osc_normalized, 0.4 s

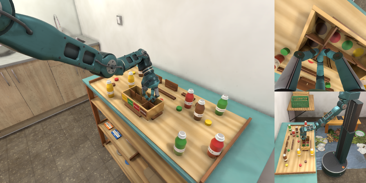R 582 -95 73, -2 -7 -100, 33 94 -7, 1, tips 0 -13 153, 6 4 152, -6 3 152. Base. Camera -8 -376 577, 70 44 -57, 51 -86 -4

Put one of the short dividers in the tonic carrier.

[-0.001, 0.001, 0.036, 0.000, 0.000, 0.000, 0.88, 0.000, -0.046, 0.007, 0.049, 0.028, 0.010, -0.046, 0.030, 0.009, 0.000, 0.000, 0.000]
